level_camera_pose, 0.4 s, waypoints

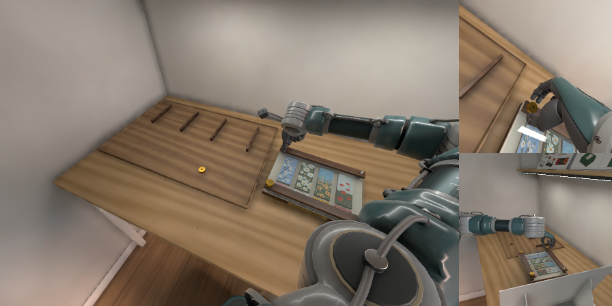R 218 489 510, 0 100 -1, 45 1 89, 31, tips 15 24 124, 24 69 125, 6 70 125, -10 40 66, -21 39 59. Base. Head -38 46. Camera 556, 0 72 69, 100 0 0
R554622378500600499545501589031t500500500i500500500m500500500r500500500l500500500 B500500500 E500500

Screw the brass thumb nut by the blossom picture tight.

R554622378500600499476500597031i500499500
